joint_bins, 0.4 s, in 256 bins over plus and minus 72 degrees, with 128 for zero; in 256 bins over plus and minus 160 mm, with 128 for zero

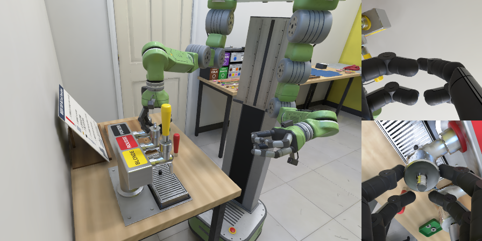R joints -14 15 71 16 134 129 -165, 586 -69 240, 0 0 -100, 68 -73 0, 36, tips 19 -25 147, 18 26 146, -18 16 144, -18 -16 144. L joints 40 -6 -8 126 93 -80 -151, 520 283 292, 92 -36 -16, 40 85 34, 0, tips 0 0 146, 18 -11 108, -18 -11 108, -18 11 108. Torso joints 832. Base. Camera 998 455 605, -64 -62 -45, -71 70 4

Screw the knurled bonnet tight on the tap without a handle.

127 127 125 134 125 132 156 38 128 144 117 128 107 111 128 111 116 128 145 116 128 128 128 128 128 128 128 0 128 128 128 128 128 128 128 128 128 128 128 128 128 128 128 128
